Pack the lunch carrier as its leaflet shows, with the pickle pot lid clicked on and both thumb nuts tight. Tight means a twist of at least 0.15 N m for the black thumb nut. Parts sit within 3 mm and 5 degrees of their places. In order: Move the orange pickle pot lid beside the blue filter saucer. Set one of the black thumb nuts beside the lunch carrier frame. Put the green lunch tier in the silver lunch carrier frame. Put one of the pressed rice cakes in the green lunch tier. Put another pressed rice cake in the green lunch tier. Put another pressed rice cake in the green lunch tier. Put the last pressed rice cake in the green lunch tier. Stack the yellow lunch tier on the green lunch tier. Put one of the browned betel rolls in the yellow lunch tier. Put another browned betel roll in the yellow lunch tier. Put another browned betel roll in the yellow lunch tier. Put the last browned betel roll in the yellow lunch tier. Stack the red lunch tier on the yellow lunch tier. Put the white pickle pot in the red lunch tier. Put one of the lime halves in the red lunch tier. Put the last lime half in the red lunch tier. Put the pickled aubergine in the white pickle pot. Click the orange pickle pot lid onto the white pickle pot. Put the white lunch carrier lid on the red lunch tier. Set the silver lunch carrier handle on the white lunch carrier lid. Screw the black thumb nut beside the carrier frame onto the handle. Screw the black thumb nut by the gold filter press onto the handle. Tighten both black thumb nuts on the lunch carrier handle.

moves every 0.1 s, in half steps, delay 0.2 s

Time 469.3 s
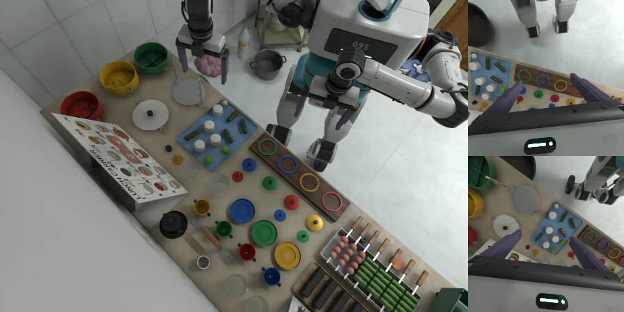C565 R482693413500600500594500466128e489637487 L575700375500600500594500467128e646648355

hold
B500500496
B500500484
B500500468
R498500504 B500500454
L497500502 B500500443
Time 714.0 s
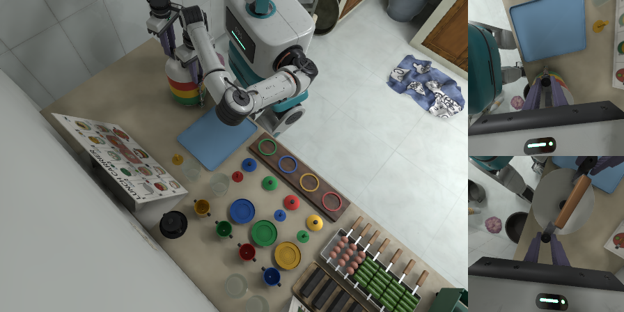C565 R445716462500600500445500416025e440644537 L474716429500600500425500434024e505660361

R500500500500460500500 L501500502500454500500
R500500500500432500500 L501500502500428500500e509474503
R500500500500410500500 L500500500500404500500
R500500500500402500500e490516499 L500500500500394500500
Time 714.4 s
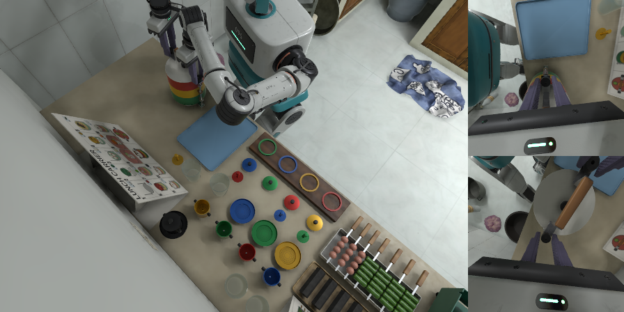C565 R445716462500600500465500406031e439646537 L474716429500600500444500417030e506657361

R500500500500402500500 L500500500500392500500
R500500500500402500500 L500500500500392500500e515468505
R500500500500402500500 L502500499500392500500
R500500500500400500500e492516496 L500500500500394500500
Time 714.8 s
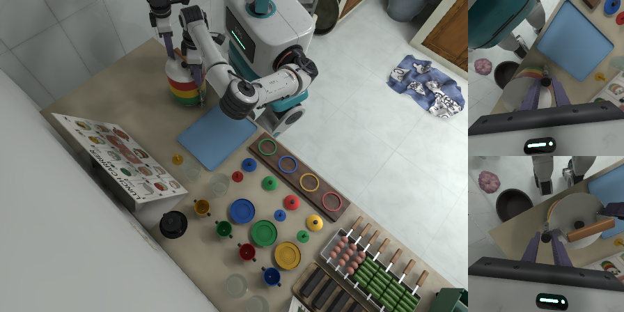C565 R445716462500600500537500407031e436651537 L474716428500600499521500402030e509650362

R500502500501400502500 L500500500501394502500
R500500500501402502500 L500500500501392502500e519464511
R500500500500402500500 L500500500500392500500
R498500501500400500500e493516497 L500500500500392500500
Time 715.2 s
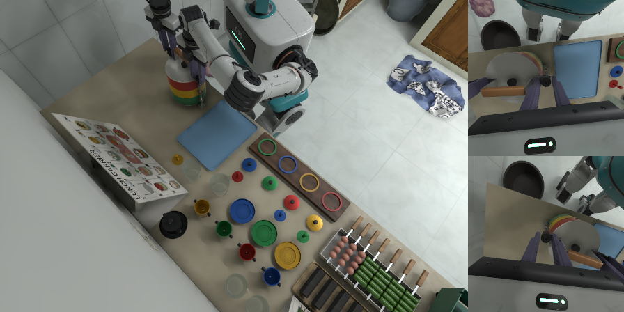C565 R445716462500600500591500459031e434654536 L474716428500600499586500449030e513643364

R500500500500400500500 L500500500500392500500
R502500499500402500500 L500498500501392502500e521464517
R500500500500402500500 L500500500501392502500
R498500501500400500500e495514496 L500500500500392500500e523462523
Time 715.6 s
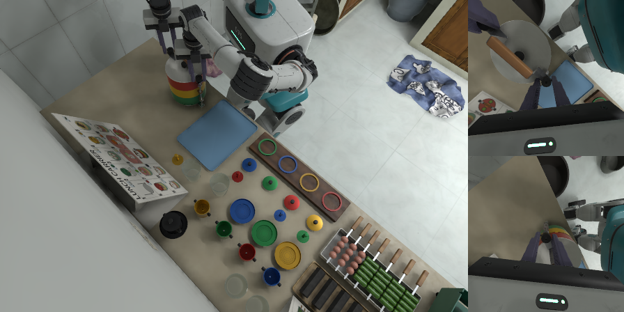C565 R445716462500600500594500533031e433659535 L474716428500600499596500529030e517635368

R499502498500400500500 L500500500500394500500
R500500500500402500500 L500500500501394502500
R500500500500402500500e495512496 L500500500501392502500e524462532
R500500500500400500500 L500500500500392500500
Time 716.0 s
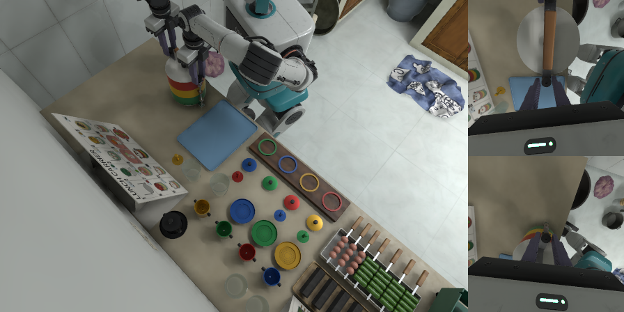C565 R445716462500600500545500589031e431662534 L474716428500600500543500590030e521628373

R500500500498400501500 L500498500500392500500
R500502500498402501500 L500500500500392500500
R500500500500402500500e497512495 L500500500500394500500
R500500500500400500500 L500500500500394500500e515482531
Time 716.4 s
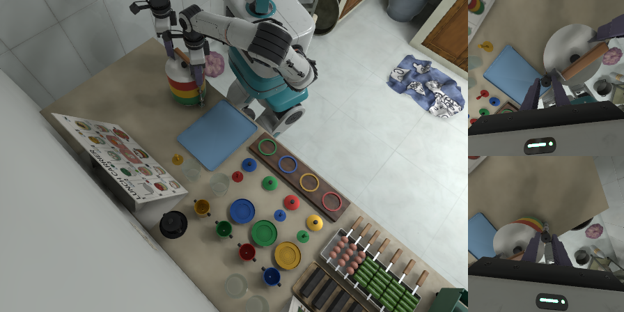C565 R445716462500600500471500596031e430666533 L474716428500600500462500593030e526620382

R500500500500404500469 L500498500500396500470e505494511
R500500500500422500500 L500500500500414500500e499500498
R500500500500444500500 L500500500500438500500e500500500
R500500500500470500500 L500500500500468500500
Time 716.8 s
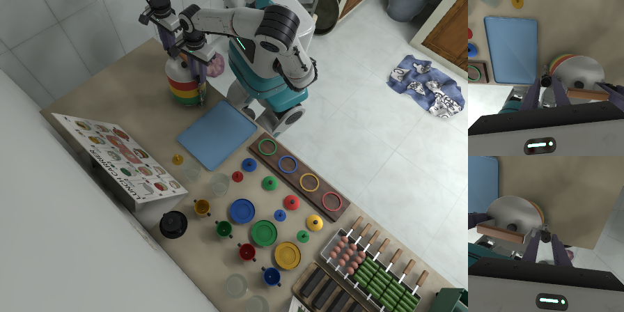C565 R445716462500600500415500552031e429668533 L474716428500600500408500538029e528618386

R500500500
hold
hold
L498500501500500500500
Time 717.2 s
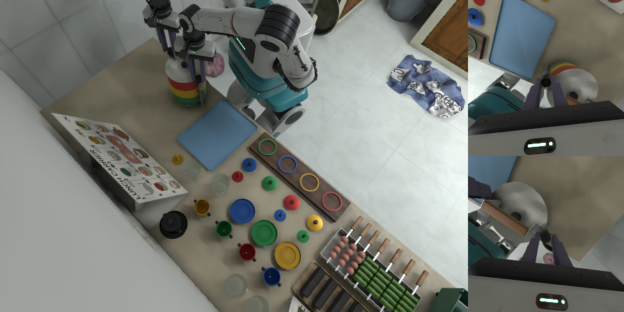C565 R445716462500600500406500535031e429669532 L474716428500600500402500518024e528617386

hold
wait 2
R500500500500522500500 L500500500500524500500
R500500500500546500500 L500500500500550500500
R500500500500570500500 L500500500500576500500
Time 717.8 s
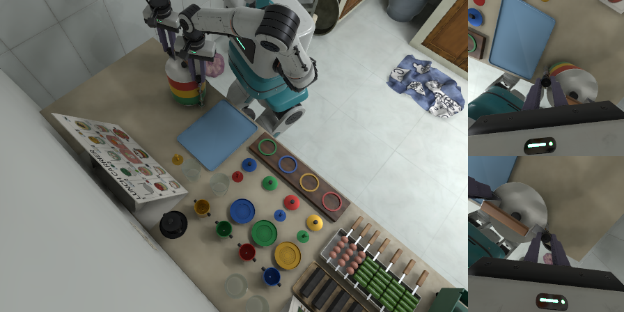C565 R445716462500600500407500537025e429669532 L474716428500600500402500520024e528618385

R500500500500590500500e505482504 L500500500500598500500
R500500500500598500500 L500500500500606500500
R500500500500598500500 L500500500500608500500
R500500500500598500500e507482503 L500500500500608500500
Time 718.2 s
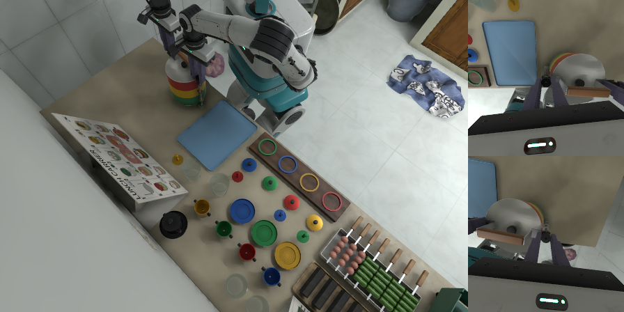C565 R445716462500600500443500582025e430666533 L474716428500600500434500575024e523624377

R500500500500600500500 L500500500499608498500
R500500500500600500500 L500500500499606498500e479534475
R500500500500598500500 L500500500500606500500
R500500500500598500500e507482503 L502500499500608500500
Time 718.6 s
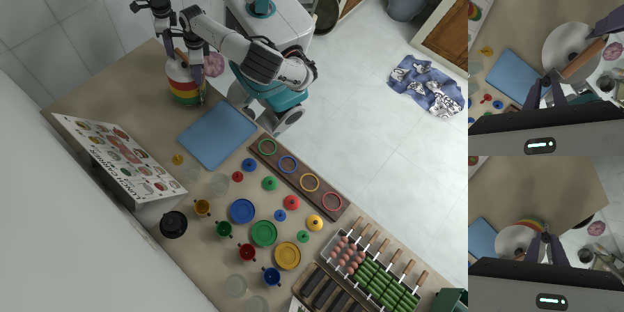C565 R445716462500600500516500599025e431663534 L474716428500600500510500599025e518633370

R500500500500600500500 L502500499500608500500
R500500500500600500500 L502500499500608500500e485532484
R500500500500600500500 L502498499500608500500
R500500500500598500500e508480502 L499498498500608500500
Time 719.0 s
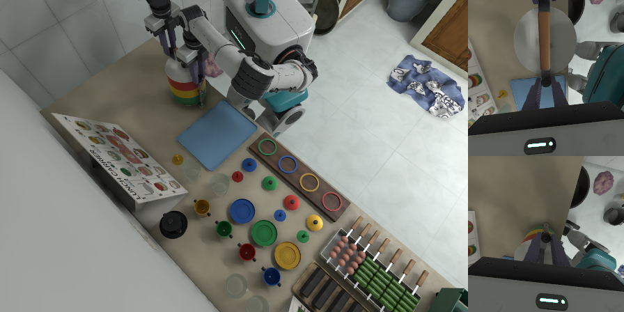C565 R445716462500600500579500561025e432659535 L474716429500600500580500560024e514640365

R500500500500598500500 L499500498499608498500
R500500500500600500500 L500500500500608500500
R500500500500600500500e508480502 L500500500500608500500e488528493
R500500500500598500500 L500500500500608500500
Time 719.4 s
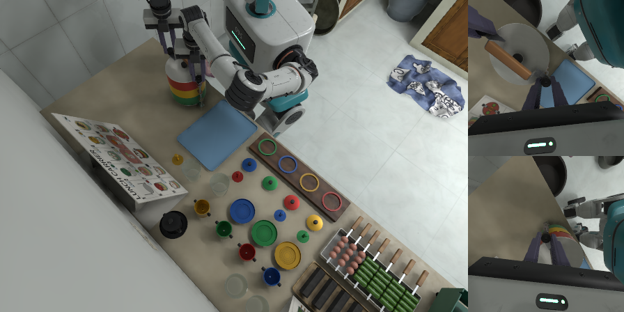C565 R445716462500600500599500489025e434656536 L474716428500600500598500482024e510649362

R500500500500598500500 L500498500500608500500
R500500500500600500500e510480501 L500498500500608500500
R500500500500600500500 L500500500500608500500
R500500500500600500500 L498500501500608500500e488522500
